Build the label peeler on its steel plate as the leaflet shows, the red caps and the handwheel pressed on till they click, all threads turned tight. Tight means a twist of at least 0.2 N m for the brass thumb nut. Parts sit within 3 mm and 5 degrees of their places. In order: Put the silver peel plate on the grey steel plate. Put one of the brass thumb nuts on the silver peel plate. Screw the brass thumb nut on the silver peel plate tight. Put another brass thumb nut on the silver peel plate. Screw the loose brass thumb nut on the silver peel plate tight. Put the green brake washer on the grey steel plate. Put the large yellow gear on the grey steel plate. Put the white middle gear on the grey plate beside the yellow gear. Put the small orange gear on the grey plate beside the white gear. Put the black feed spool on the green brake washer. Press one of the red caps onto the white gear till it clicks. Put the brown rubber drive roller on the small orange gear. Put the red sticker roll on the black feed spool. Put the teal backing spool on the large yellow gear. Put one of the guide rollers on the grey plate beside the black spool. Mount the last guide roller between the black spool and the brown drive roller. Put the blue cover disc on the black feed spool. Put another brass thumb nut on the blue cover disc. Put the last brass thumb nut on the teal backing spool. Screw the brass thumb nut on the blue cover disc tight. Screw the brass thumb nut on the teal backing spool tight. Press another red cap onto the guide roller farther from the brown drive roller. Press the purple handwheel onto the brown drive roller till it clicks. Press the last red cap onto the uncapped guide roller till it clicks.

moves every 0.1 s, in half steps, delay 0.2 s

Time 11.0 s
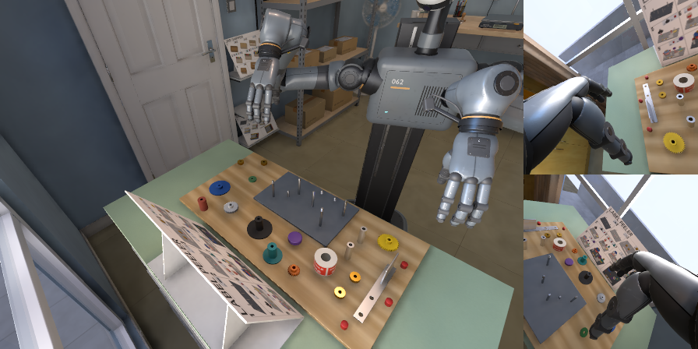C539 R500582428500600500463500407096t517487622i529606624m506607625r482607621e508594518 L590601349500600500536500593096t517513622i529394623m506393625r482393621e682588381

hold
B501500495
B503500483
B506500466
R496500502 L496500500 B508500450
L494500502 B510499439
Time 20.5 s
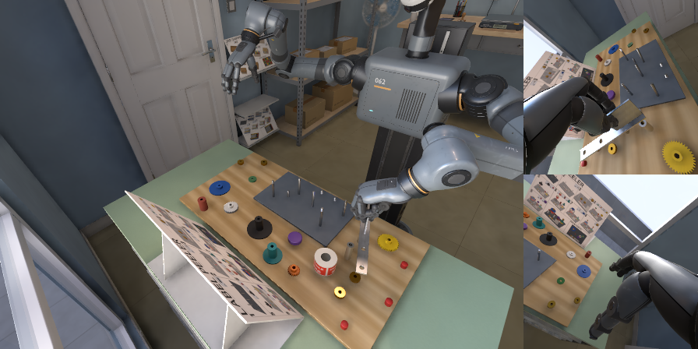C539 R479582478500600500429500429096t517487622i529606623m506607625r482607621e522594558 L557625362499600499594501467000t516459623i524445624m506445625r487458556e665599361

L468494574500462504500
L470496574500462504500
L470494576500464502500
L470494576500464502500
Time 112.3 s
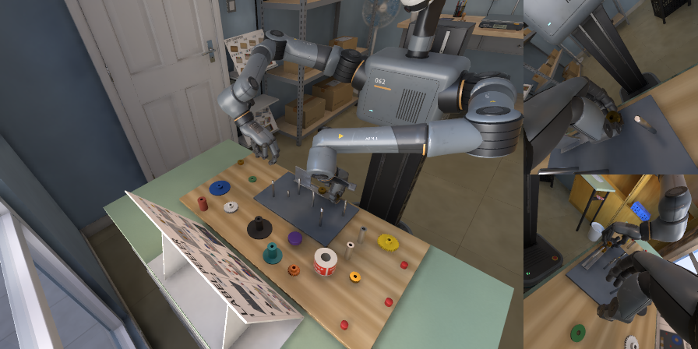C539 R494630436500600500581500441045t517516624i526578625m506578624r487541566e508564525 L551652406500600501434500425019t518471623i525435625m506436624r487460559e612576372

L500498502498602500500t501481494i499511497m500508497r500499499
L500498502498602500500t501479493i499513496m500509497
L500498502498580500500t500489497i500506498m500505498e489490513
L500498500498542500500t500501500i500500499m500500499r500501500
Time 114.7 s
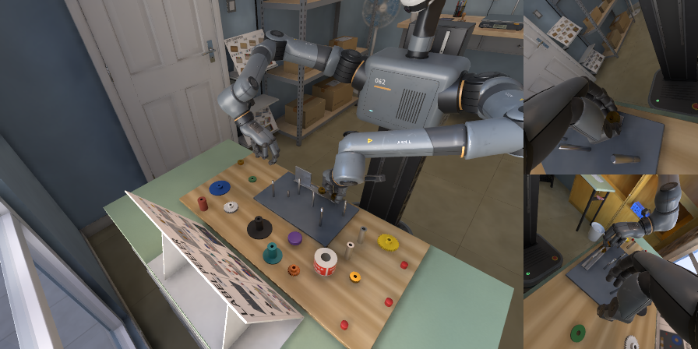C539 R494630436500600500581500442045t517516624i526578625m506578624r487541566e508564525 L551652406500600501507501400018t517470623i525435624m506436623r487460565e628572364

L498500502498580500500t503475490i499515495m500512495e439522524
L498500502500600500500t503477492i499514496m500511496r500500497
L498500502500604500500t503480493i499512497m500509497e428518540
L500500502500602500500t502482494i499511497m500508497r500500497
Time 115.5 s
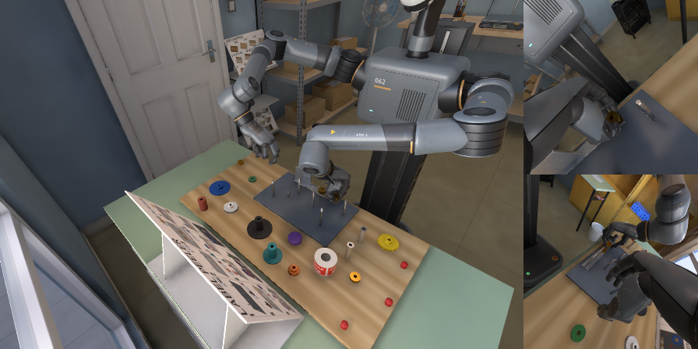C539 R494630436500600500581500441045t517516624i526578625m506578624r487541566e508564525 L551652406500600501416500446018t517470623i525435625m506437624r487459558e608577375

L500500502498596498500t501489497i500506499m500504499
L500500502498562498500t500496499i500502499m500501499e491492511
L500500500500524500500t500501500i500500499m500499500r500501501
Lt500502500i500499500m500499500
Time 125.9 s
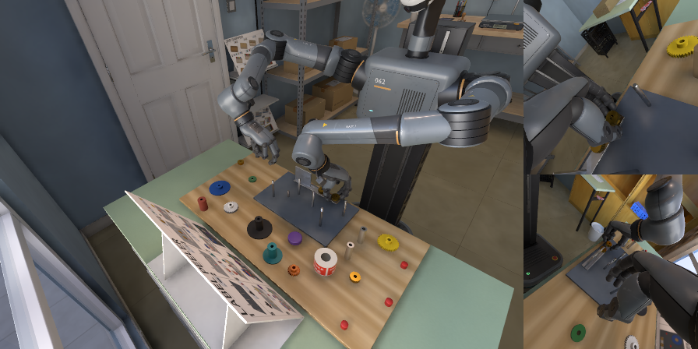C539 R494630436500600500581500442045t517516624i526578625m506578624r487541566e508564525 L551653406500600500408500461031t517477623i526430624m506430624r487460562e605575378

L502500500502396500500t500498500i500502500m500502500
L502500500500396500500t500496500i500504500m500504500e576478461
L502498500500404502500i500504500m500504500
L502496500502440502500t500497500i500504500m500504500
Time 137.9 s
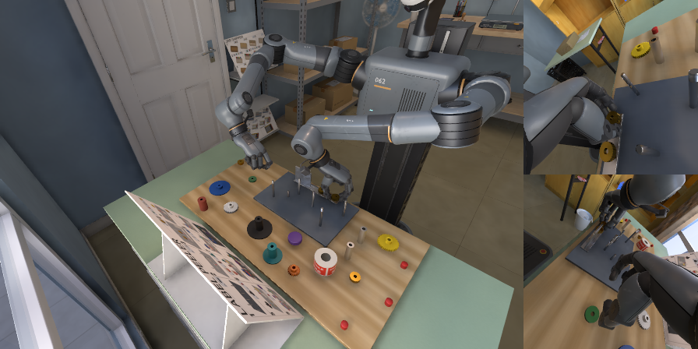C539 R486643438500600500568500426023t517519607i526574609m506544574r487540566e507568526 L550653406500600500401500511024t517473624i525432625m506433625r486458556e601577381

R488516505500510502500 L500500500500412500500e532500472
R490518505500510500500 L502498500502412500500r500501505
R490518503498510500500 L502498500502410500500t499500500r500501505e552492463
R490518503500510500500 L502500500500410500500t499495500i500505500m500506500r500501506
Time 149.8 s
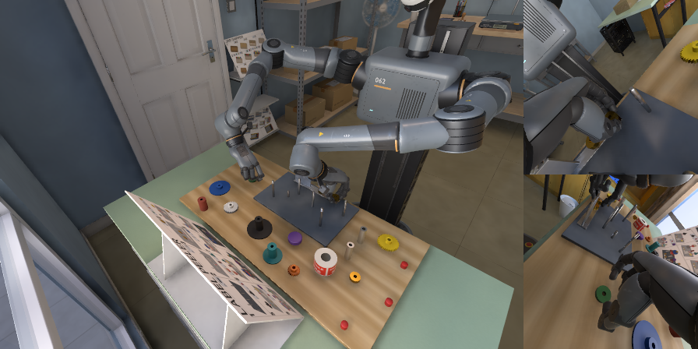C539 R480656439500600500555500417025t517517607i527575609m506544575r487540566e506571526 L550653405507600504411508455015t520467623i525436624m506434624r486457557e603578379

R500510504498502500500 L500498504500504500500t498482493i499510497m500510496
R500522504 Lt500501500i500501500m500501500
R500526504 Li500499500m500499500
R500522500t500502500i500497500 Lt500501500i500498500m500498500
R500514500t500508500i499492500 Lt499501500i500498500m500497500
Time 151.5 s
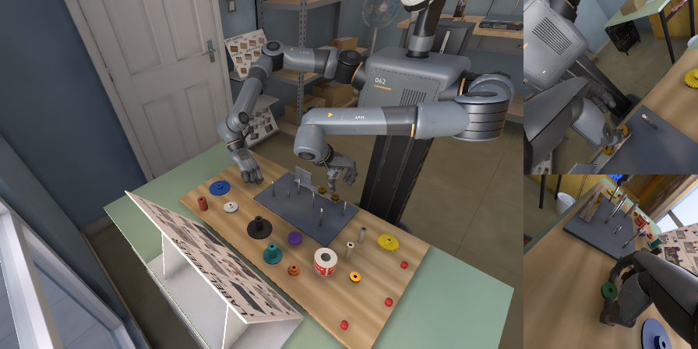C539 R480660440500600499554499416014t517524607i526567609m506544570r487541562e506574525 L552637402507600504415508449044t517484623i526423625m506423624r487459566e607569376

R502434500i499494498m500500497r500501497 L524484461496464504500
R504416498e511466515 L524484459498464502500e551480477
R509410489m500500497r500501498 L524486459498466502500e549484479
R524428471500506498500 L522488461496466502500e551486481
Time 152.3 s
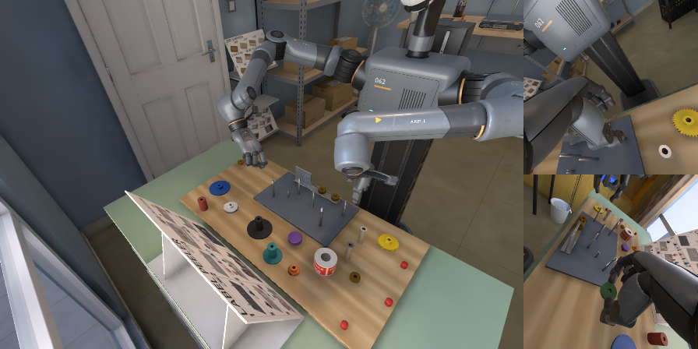C539 R487637433501600500549499413014t517525608i526566609m506544564r487542557e508565529 L561631386501600501452501413046t517485623i526422625m506422624r487459566e628563366

R571498422498516500500e495482456 L509504483
R571498422498516500500e497480450 L505502490500498500500
R571498420500516500500 L502500496
R571496420500516500500
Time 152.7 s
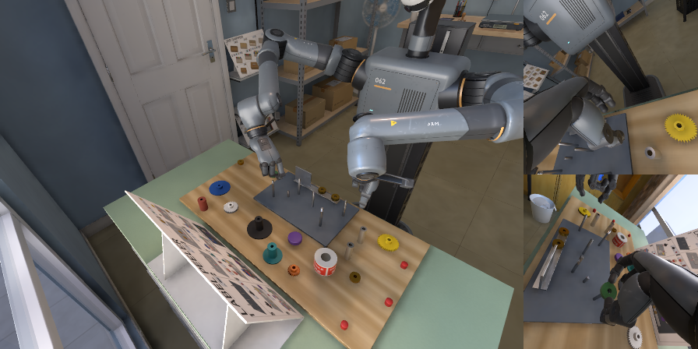C539 R502636416501600500538500408014t517525608i526566609m506545564r486543556e507562521 L563631382500600500460500408046t517485623i526422625m506422624r487459566e634563364

R571496422498516500500
R571496422498516500500e512472425
R571498422498516500500e517470419
R570498424498516502500e521476421
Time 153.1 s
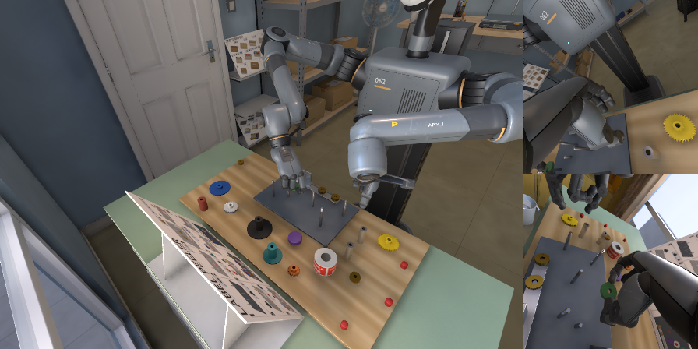C539 R517636398501600500527500404014t517525608i526566609m506545564r486543556e507558507 L563631382500600500460500408046t517485623i526422625m506422624r487459566e634563364

R562502430498516502500e524484426
R545508447498512500500
R526512470
R507510488
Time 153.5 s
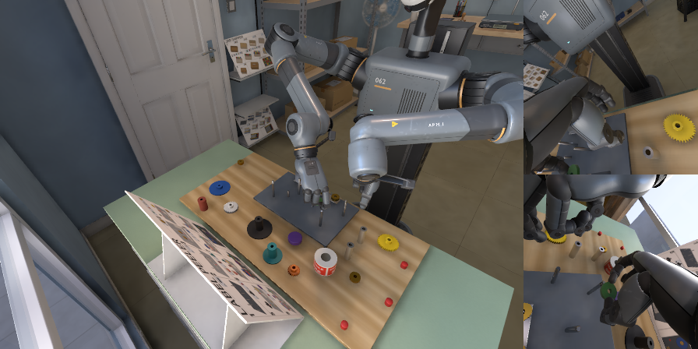C539 R532636383501600500515500401014t517525608i526566609m506545564r486543556e512553490 L563631381500600500460500408046t517485623i526422625m506422624r487459566e634563364

hold
R500500500
hold
hold
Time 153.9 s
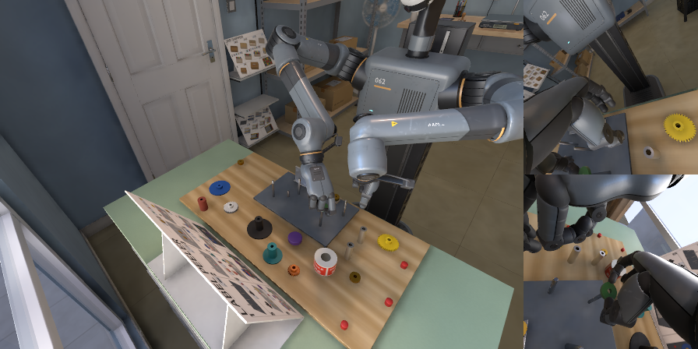C539 R533637380501600500514500401014t517525608i526566609m506545564r486543556e513554485 L563631382500600500460500408046t517485623i526422625m506422624r487459566e634563364

hold
L500500500
L500502498
hold
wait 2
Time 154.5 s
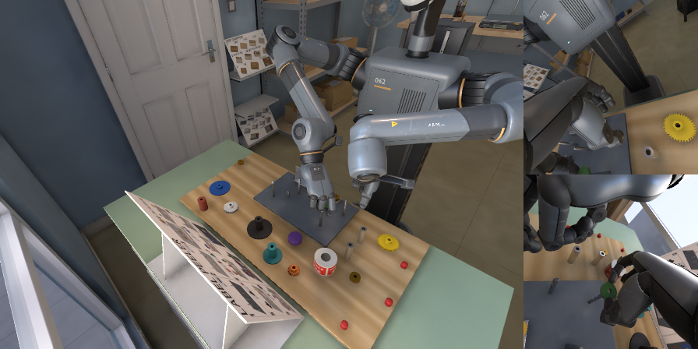C539 R534637380501600500514499401014t517525608i526566609m506545564r486543556e513554485 L563631381500600500460500408046t517485623i526422625m506422624r487459566e634563364

Li500499500m500501500
Lt500507501i501492501m500510497
Lt500517501i502482501m500527479
Lt500524500i502477500m500530464
Lt500522498i502481498m500523461
Li501489498m500510474
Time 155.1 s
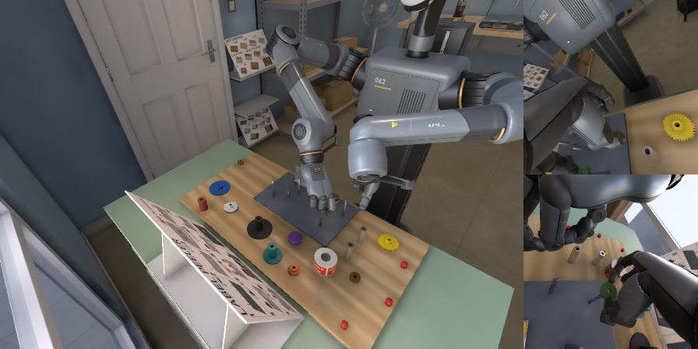C539 R534637380501600500514499401014t517525608i526566609m506545564r486543556e513554485 L563631381500600500460500408051t517491624i527414626m506433619r487459566e634563364

hold
Lm500502494
Lm500500495
R500500500502500502500 L502502498500498500500t500495502i499506501
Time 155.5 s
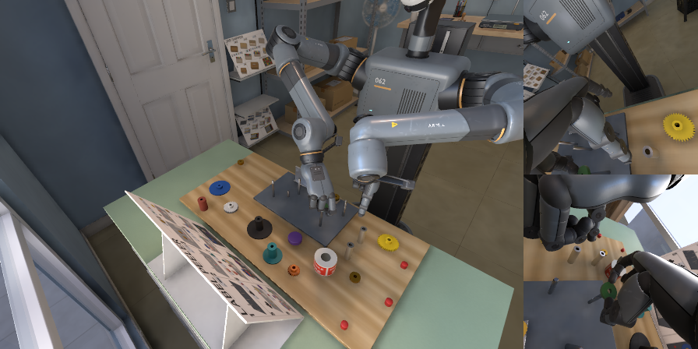C539 R534637380501600500514499401014t517525608i526566609m506545564r486543556e513554485 L563631381500600500460500408069t517512622i529396624m506456580r487459566e634563364

R500498500506500506500 L506508494500496500500t500490502i499511501
R502500500508500508500 L510512491500492500500t500489501i499510500
R502504498506500506500 L511514489500490500500t500488501i499508499
R500512500 L511514487500490500500t500492500i499507493
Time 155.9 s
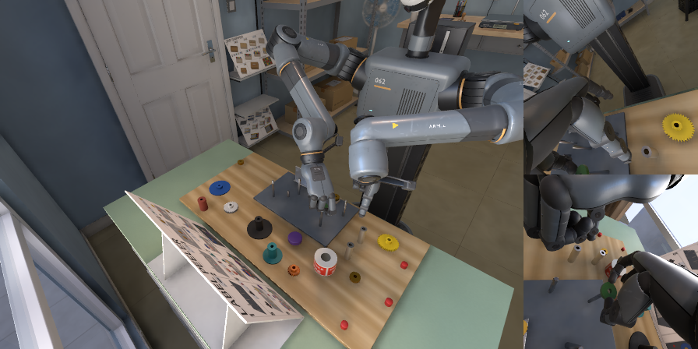C539 R533637380499600502514502401014t517525608i526566609m506545564r486543556e513553484 L564632381500600500461500408063t517509623i528402626m506456575r487459566e635563364

R498522500 L511514487500490500500i499511487
R498530502 L511514489500490500500t500499497i499511485
R500538500e499514488 L509516489500492500500t500495492i499510489
R502542500 L511516487500492500500t500488484i499510495
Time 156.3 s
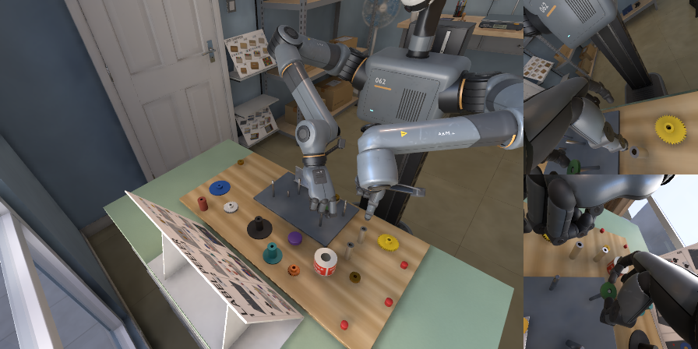C539 R534640380497600505514505401014t517525608i526566609m506545564r486543556e514554482 L566635378500600500469500405044t517497624i527416620m506456575r487459566e638564363

R502544500 L511514487500490500500i499508499
R500544500 L511514487500490500500t500490490e516496499
R500544500 L509514487500490500500t500490497
R500538502 L509514489500490500500t501498499i500503499m500500499
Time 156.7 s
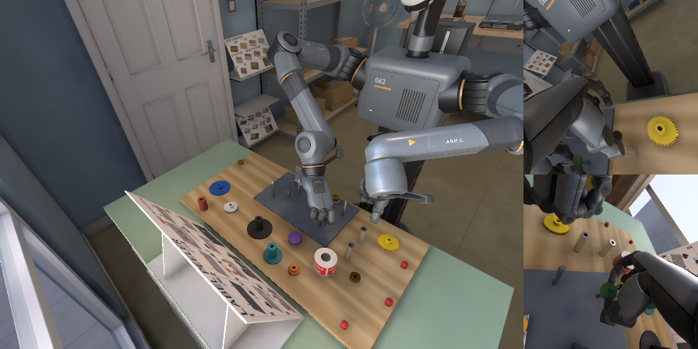C539 R534649380497600505514505401014t517525608i526566609m506545564r486543556e513558480 L569638375500600500475500403027t517486611i526429609m506456575r487459566e641566362

R500528502 L511514489500490500500t500499500i500501500
R500516500 L513514487500492500500t500498500
L511514487500490500500i500499500
R500500500 L511516489500490500500t500500499i500501500
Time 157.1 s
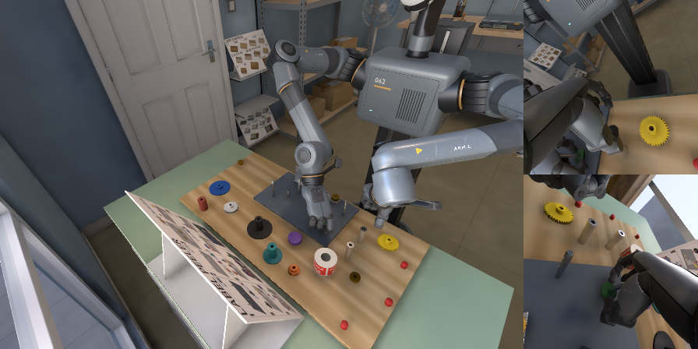C539 R533657380497600505514505401014t517525608i526566609m506545564r486543556e512564478 L571641373500600500483500402020t517481608i526432609m506456575r487459566e644566361

L511516489500490500500t500498500i500499500m500500501
L509514487500490500500
L509514487500490500500i500499500
L511514487500490500500t500499500
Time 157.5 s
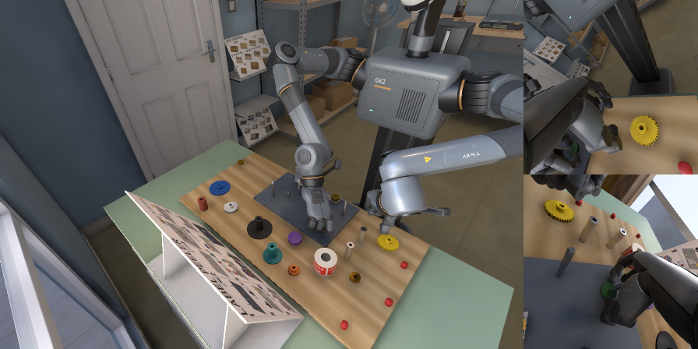C539 R534658380497600504514505401014t517525608i526566609m506545564r486543556e512565478 L573645370500600500490500401018t517479607i526432609m506456574r487459566e647567361

L511514487500490500500
L509514489500490500500
L509514489500488500500
L509516489500488502500
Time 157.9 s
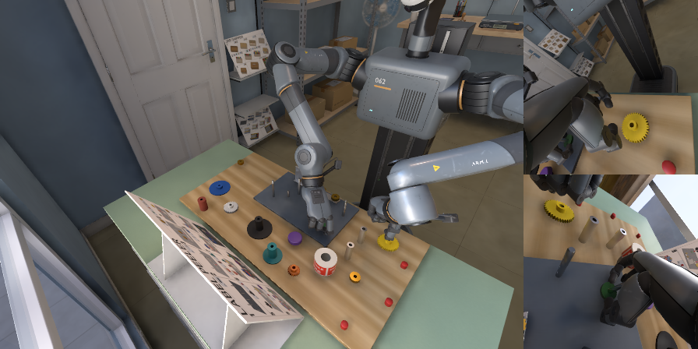C539 R534658380497600504514505401014t517525608i526566609m506545564r486543556e512564478 L576648367501600500498500400016t517476608i526431609m506456575r487459566e650568360

L509516489500492500500
L510514491500494500500e502498500
L506516494
L504512496
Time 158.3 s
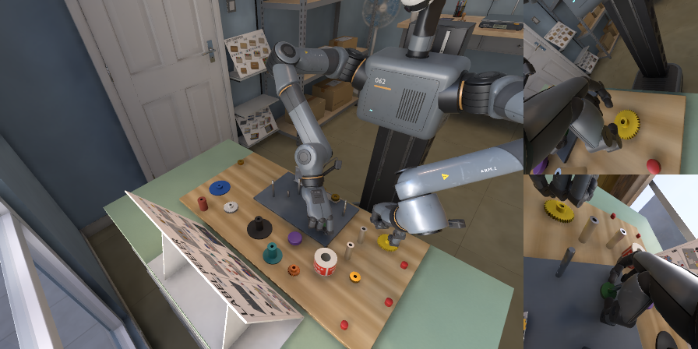C539 R534658380497600504514505401014t517525608i526566609m506545564r486543556e512565478 L578651365500600500505500400016t517476608i526431609m506456575r487459566e652570360

hold
hold
hold
hold
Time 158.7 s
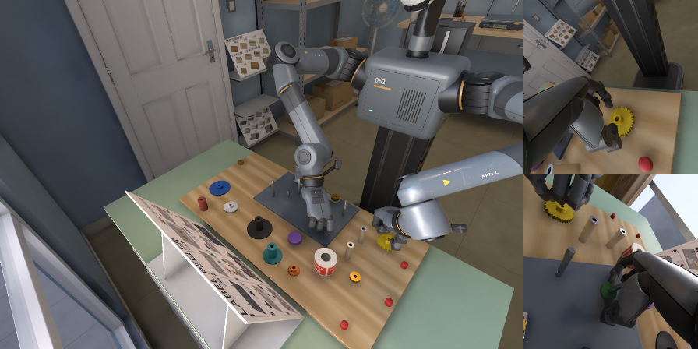C539 R534658380497600504514505401014t517525608i526566609m506545564r486543556e512565478 L579654364500600500507500400016t517476608i526431609m506456575r487459566e652570360

hold
R500502500
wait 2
R500502500500502502500t500501499i500497499 L500514500
Rt500500501i500499500 L500528500
Rt500499500i500501500 L500530500
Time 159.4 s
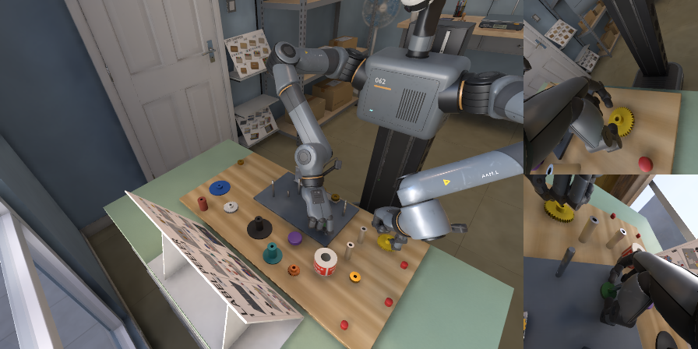C539 R533658380497600504513505401014t517525608i526566609m506545564r486543556e512565478 L579654364500600500507500400016t517476608i526431609m506456575r487459566e652569360

Rt500498500i500502500 L500524500t500498500i500503500
Rt500497500i500503500 L500514500500502500500t500495500i500505500
R500498500t500496500i500504500
R498476500i500504500 L500504502500502500500i500505500
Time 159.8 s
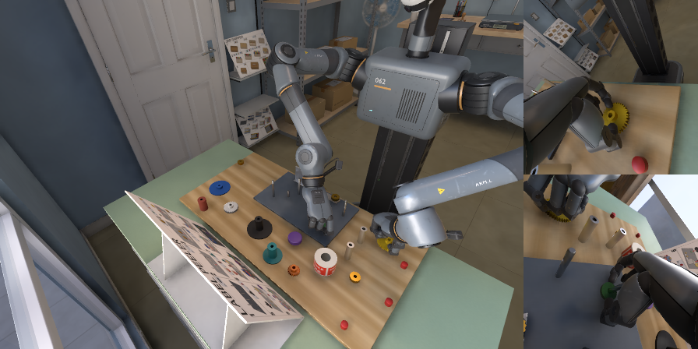C539 R533658380496600505513505401016t517523608i526567609m506545564r486543556e512565478 L579660364500600500507500400015t517476608i526432609m506456575r487459566e651572360

R498446500500498500500t500499500i500504500m500500501r500500501e510454507 Li500505500
R498418500i500501500m500499505r500499505 Lt500499500i500505500
R494406504t500498500i500503500m500498507 L502502500t500498500i500505500
R475420516500502498500t500495500i500505500m500499507r500499505 Lt500497500i500499500
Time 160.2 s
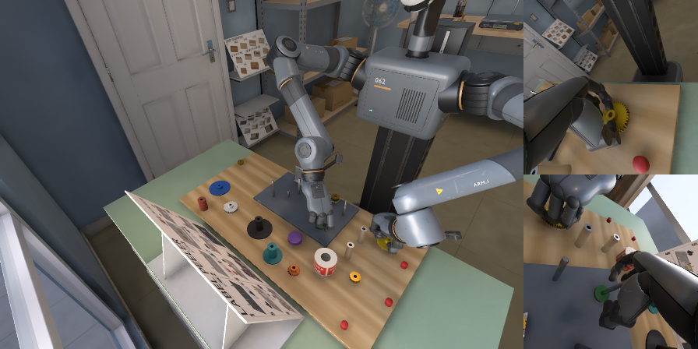C539 R533650380496600504514505401022t517520608i526572609m506545564r486543557e513560479 L578660364500600500506500400007t518471607i525438609m506456575r487459566e651573360

R454444529500504498500m500500506r500499505 Lt500497500i500499500
R430468542500506498500m500501504r500499505 Lt500500499i500502499m500500499
R415484553500506498500m500501503r500499504e484500563 L500500500t500498499i499505498m500500497r500500498
R409494557500506498500e486504563 L500488502i499506498r500500497
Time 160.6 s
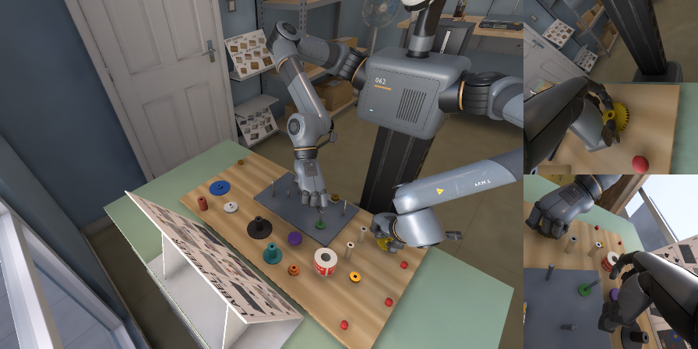C539 R526635385497600504512504401027t517516608i527577609m506543573r487541564e513552488 L578660364500600500506500400005t517469607i525438609m506456575r487459566e651573360

R407494556498506500500e488508563 L500470500t501497499m500500497
R407494558498508500500t501500500e490512561 L498438502t501498499i500503499m500500497r500500497
R409492557500508498500e491516557 L494414504t501498500i500501500m500500497r500500497
R409492557500506498500e493516551 L479422513500492500500m500500497
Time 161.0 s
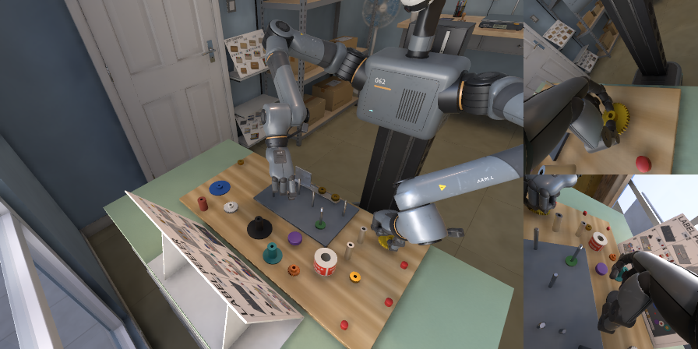C539 R506633397498600502507502400029t517515608i527577609m506544575r487540566e510552502 L578655364500600500505500400005t517470607i525441608m506456572r487459563e652571360

R407494558500506498500e495518544 L461446524500484500500i500502500r500499498
R407494558498506498500e498514542 L436466538500476500500i500502499
R409494557498506498500 L417478549500468500500
R411494555500506500500 L409484557500464500500e450486507
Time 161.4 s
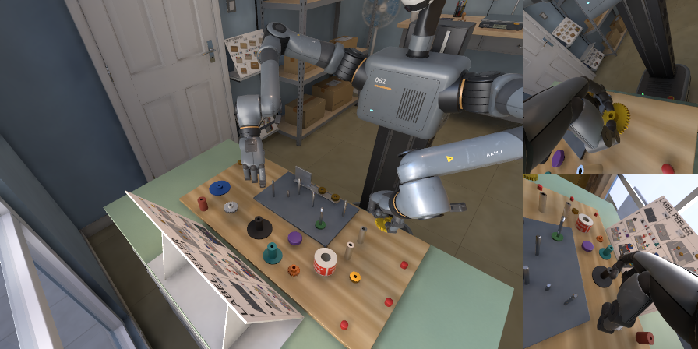C539 R487632409500600501502501400029t517515608i527577609m506544575r487540566e508556513 L572640368500600500514500401005t517470608i525441609m506456569r487459560e653565361

R417494553500506500500 L407486560500464500500e447480511
R436494540500506500500 L407486558500464500500t500497499i500503499m500500499e445484513
R459496524500504500500 L407486556500464502500t500497498e445486515
R481498511500502500500 L407486556500464502500i500504498m500499498r500500499e441484520
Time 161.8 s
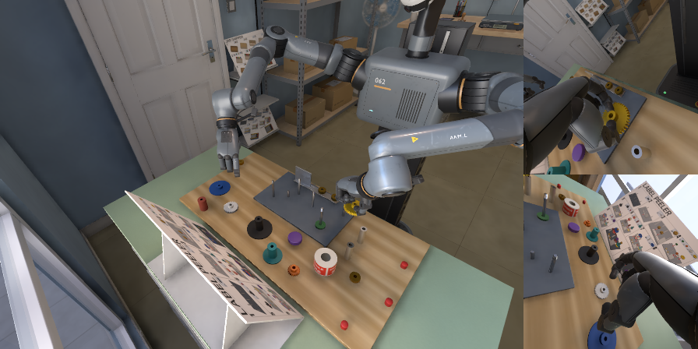C539 R468630421500600500498500400029t518515608i527577609m506544575r487540566e508559520 L552637380501600500539500408005t517470608i525441609m506456569r487458560e642562363

L407484558500464502500t501496498m500500497r500499498e437478526
L405484558500464502500r500499497e436474534
L405486558498464502500t501495499i500505498m500500497e430472542
L407486558498464502500m500499498e431470550
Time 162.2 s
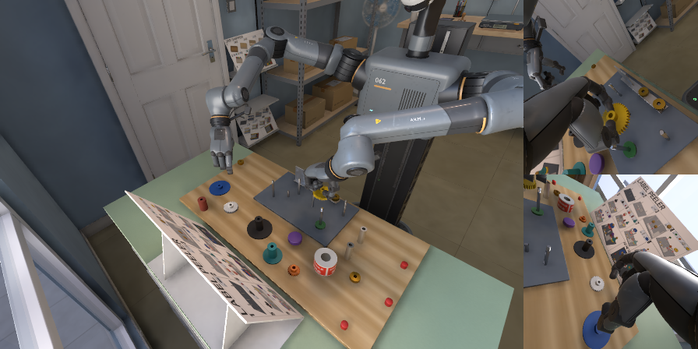C539 R464630423501600500497500400029t518515608i527577609m506544575r487540566e508560521 L532634392501600501562500421005t517470607i525441609m506456566r487458559e629558367

L407486558500464502500e429470558
L409488555500464502500
L415492551498466502500
L436508540498474504500
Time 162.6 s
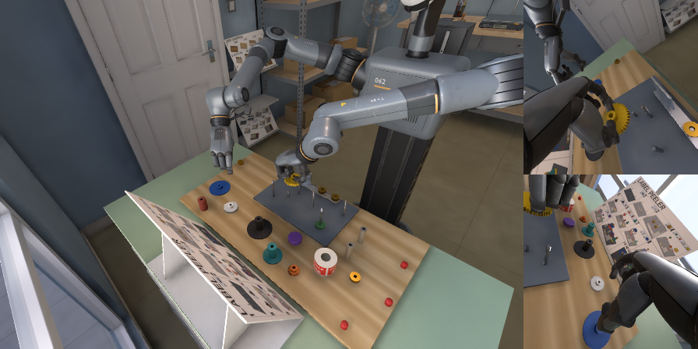C539 R464630423501600500497500400029t518515608i527577609m506544575r487540566e508560521 L512631405502600501580499441005t517470607i525442609m506455564r486457557e613552378

L457524525498482504500
L479534511
L492534502e483510513
L498522500t501496499i500504499
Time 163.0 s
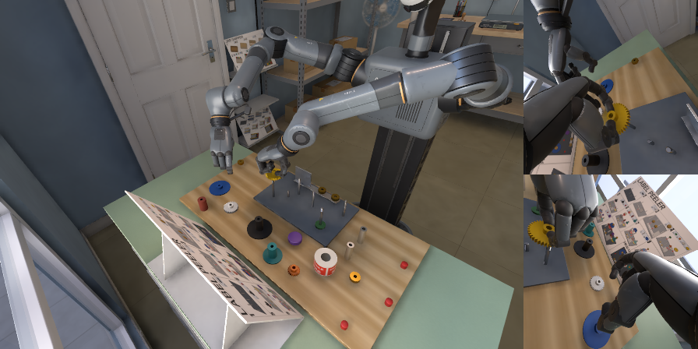C539 R464630423501600500497500400029t518515608i527577609m506544575r487540566e508560521 L499633413501600500589500455005t517470607i525442609m506455564r486457557e602551390

L500508500500500500500t501498499i500502499m500500501r500500501
Lm500501503r500501502
Lm500501504r500501503
hold
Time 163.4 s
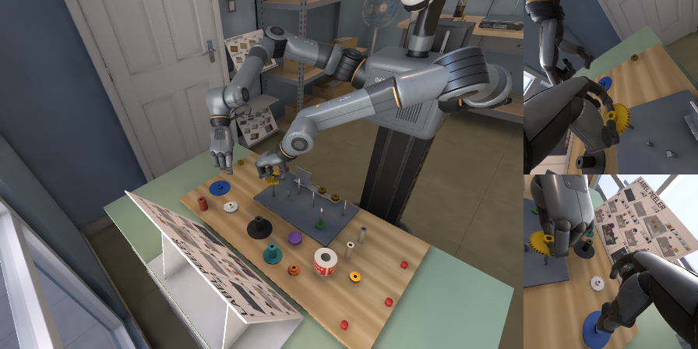C539 R464630423501600500497500400029t518515608i527577609m506544575r487540566e508560521 L499637413501600500590500455005t517470607i525441609m506455564r486457557e600552391

L498500498504500502500
L496500498506498502500
L498500498506498500500
hold
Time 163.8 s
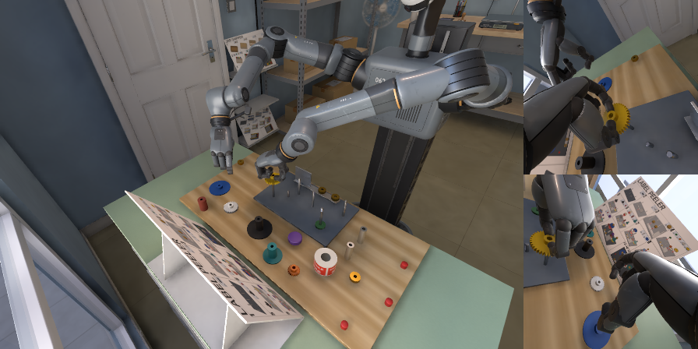C539 R464630423501600500497500400029t518515608i527577609m506544575r487540566e508560521 L498637413500600502590501456005t517470607i525441609m506456568r487458560e600553391

L502506500
L500512500
L500520502
L500524500
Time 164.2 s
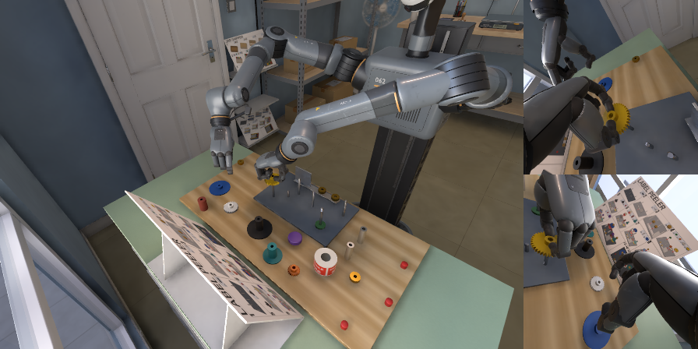C539 R464630423501600500497500400029t518515608i527577609m506544575r487540566e508560521 L498638413500600504590502456005t517470607i525441609m506456568r487458560e600555390

L500526500
L500528500
L502536500
L502542500
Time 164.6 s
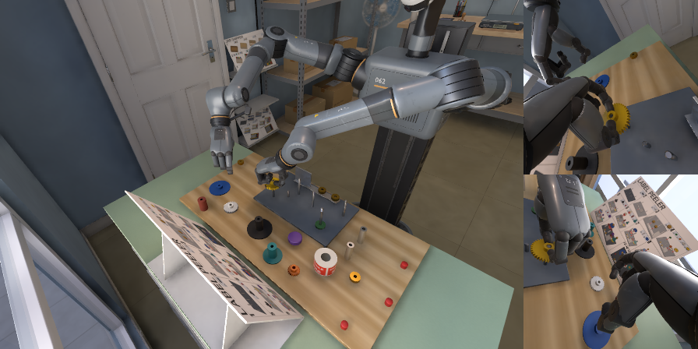C539 R464630423501600500497500400029t518515608i527577609m506544575r487540566e508560521 L498643413500600504590502456005t517470607i525441609m506456568r487458560e599557390

L500544500e488522505
L500542500e488520507
L500534502
L500522500
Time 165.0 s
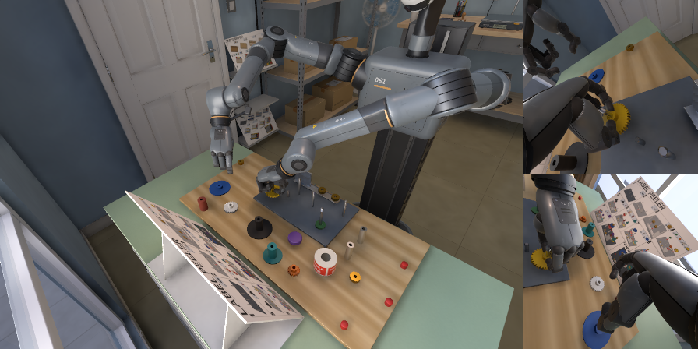C539 R464630423501600500497500400029t518515608i527577609m506544575r487540566e508560521 L498653413500600504590501456005t517470607i525441609m506456568r487458560e597562390

L500510500
L502504500
hold
hold
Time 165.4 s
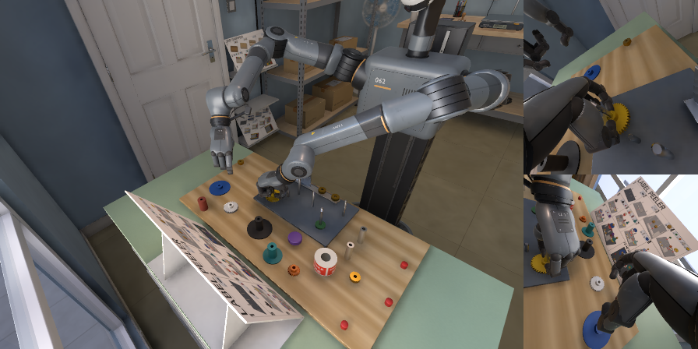C539 R464630423501600500497500400029t518515608i527577609m506544575r487540566e508560521 L498657413500600504590502456005t517470607i525441609m506456568r487458560e595565390

R499518486t500503500i500497500 L500500500500502500500t501498500m500500501r500500501
R496538470t500505500i500495500 Lt500499500i500501500
R495556454 Lt500501500i500499500m500500499r500500499
R493568444t500504500i500495500 Lt500501500i500498500m500500499r500500499
R495574442i500496500 Lt500502500i500498500
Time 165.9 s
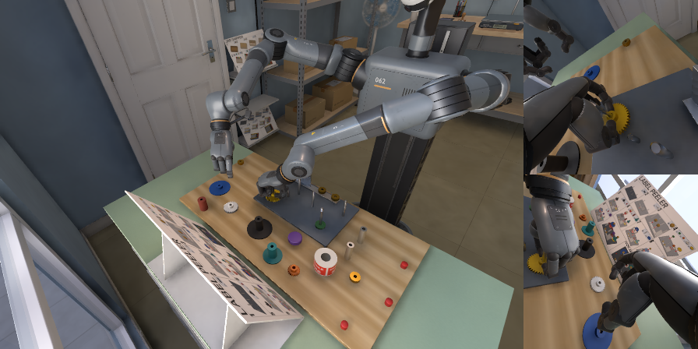C539 R464634420501600500497500400025t518518608i527575609m506544575r487540566e507562517 L498657413500600504590502455005t517470607i525441609m506456568r487458561e595566390

R495568446t500502500e494538434 L500496500t500503500i500497500
R496550460t500502500 L500472500t500505501i500496500
R496530474t500499499i500498499 L502446500t500503500i500495500m500500502r500501502
R499512488t500502499i500496499m500500498r500500498 L502424498t500499500m500500505r500501504e518452501
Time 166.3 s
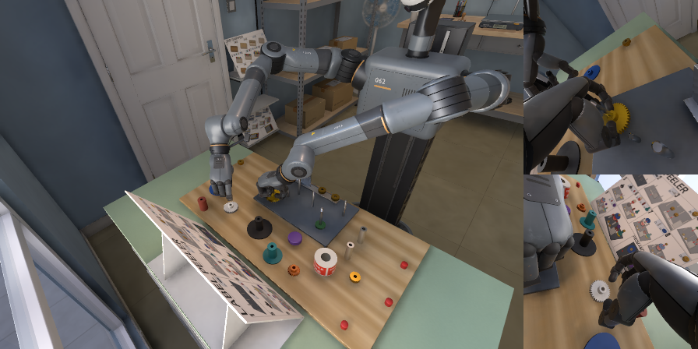C539 R463649408501600500497500400019t518522608i526569609m506544575r487540566e504570503 L498657413500600504590501455008t517472607i525439609m506456567r487458560e596565390

Rt500499500i500499500m500499500r500500501 L502416492500498500500t500501500i500496500m500500506r500501505e520450501
Rt500502500i500498500m500500499r500500499 L505434482500492500500i500497500m500500505r500500505e520458497
Ri500502501m500500501r500500501 L506464470500484500500i500497500m500500503r500500503
L509490447500474500500
